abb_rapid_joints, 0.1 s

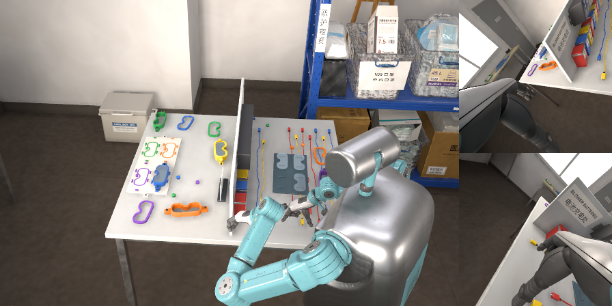R joints -8 34 -14 131 23 -70 10, 348 -211 91, 0 0 -100, 92 38 -1, 71, tips 15 -13 123, 15 104 124, 6 43 74. L joints 49 25 -58 131 21 -112 68, 401 85 233, 0 0 -100, -100 0 0, 96, tips 15 12 123, 21 -106 124, 4 -106 125. Torso joints 388. Base. Camera -258 1065 1483, 48 -64 -60, -80 -60 1
T_ROB_R: MoveAbsJ [-7.8,33.6,-14.4,130.9,23.1,-70.2,10.3], vmax, fine, tool0;
T_ROB_R: g_MoveTo 71.4;
T_ROB_R: Set_thumb [14.9,-12.6,122.6];
T_ROB_R: Set_index [15.3,104.2,124.2];
T_ROB_R: Set_middle [6.1,43.5,74.1];
T_ROB_L: MoveAbsJ [49.1,24.7,-58.4,131.0,21.3,-112.3,68.1], vmax, fine, tool0;
T_ROB_L: g_MoveTo 96.0;
T_ROB_L: Set_thumb [15.2,12.0,123.1];
T_ROB_L: Set_index [21.2,-105.7,124.2];
T_ROB_L: Set_middle [4.1,-106.2,125.3];
Set_torso [387.9];
Set_base [0.0,0.0,0.0];

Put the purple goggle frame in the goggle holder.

T_ROB_R: g_MoveTo 71.0;
T_ROB_R: Set_thumb [15.0,-12.3,122.7];
T_ROB_R: Set_index [15.3,105.4,124.1];
T_ROB_R: Set_middle [6.2,43.5,73.6];
Set_base [-34.4,-54.6,-0.5];
